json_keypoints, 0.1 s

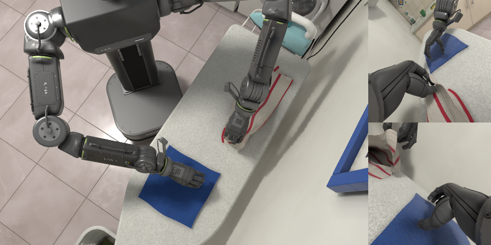R 598 98 919, 16 39 -91, 64 66 39, 53, tips 13 6 104, 17 72 105, 4 72 105, -11 72 102, -23 74 92. L 505 255 998, 0 0 -100, -74 67 0, 0, tips 14 -32 105, 17 -45 103, 4 -37 97, -11 -65 102, -23 -67 92. Camera 693 37 2003, -25 8 -96, 31 95 -1
{"right": {"points": [578.7, 51.5, 1028.3, 574.3, 74.1, 904.9, 621.2, 122.4, 933.8], "thumb": [12.6, 6.1, 104.5], "index": [17.2, 71.9, 105.5], "middle": [3.5, 72.1, 104.8], "ring": [-10.7, 71.9, 102.0], "little": [-22.8, 73.8, 91.7]}, "left": {"points": [505.1, 254.8, 1117.6, 497.6, 261.6, 997.6, 512.5, 248.3, 997.6], "thumb": [14.1, -31.9, 104.6], "index": [17.1, -44.6, 102.8], "middle": [3.8, -37.3, 97.5], "ring": [-10.7, -65.1, 102.2], "little": [-23.3, -67.0, 91.6]}}

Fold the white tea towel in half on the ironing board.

{"right": {"points": [578.8, 51.7, 1028.0, 574.4, 74.3, 904.7, 621.2, 122.4, 933.5], "thumb": [12.1, 6.3, 104.8], "index": [17.4, 71.5, 105.5], "middle": [3.6, 71.4, 104.8], "ring": [-10.6, 72.1, 102.0], "little": [-22.9, 73.0, 91.7]}, "left": {"points": [510.2, 257.9, 1128.7, 502.7, 264.7, 1008.7, 517.6, 251.3, 1008.7], "thumb": [15.5, -41.1, 101.5], "index": [17.5, -36.1, 98.5], "middle": [4.5, -37.2, 97.4], "ring": [-10.6, -65.2, 101.7], "little": [-23.2, -67.1, 91.6]}}
